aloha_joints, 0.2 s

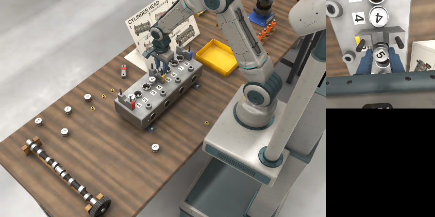R joints 2 31 0 113 0 36 -85, 521 -19 165, -1 0 -100, 99 -13 -1, 30. Torso joints 594. Base. Camera -96 897 1312, 34 -50 -80, -83 -55 0
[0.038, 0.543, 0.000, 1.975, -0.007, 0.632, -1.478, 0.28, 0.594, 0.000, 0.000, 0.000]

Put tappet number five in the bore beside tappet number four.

[0.038, 0.546, 0.000, 1.973, -0.007, 0.632, -1.478, 0.18, 0.594, 0.000, 0.000, 0.000]
